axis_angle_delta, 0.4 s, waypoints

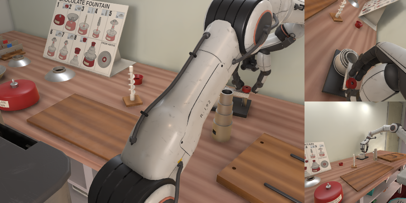R 722 -1 97, 1 0 -100, 10 99 0, 32, tips 21 40 177, 33 93 178, 9 93 178, -14 57 93, -30 56 84. Base. Camera -211 -209 553, 73 46 -50, 53 -85 0

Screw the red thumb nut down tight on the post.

position: -0.1 0.0 -0.1; rotation: -0.01 0.06 1.00 16.2; gripper: 2.2; thumb: 0.0 0.4 -0.1; index: 0.0 -0.4 0.0; middle: 0.0 -0.7 0.1; ring: 0.0 0.0 0.0; little: 0.0 0.0 0.0
base: 0.0 0.0 0.0
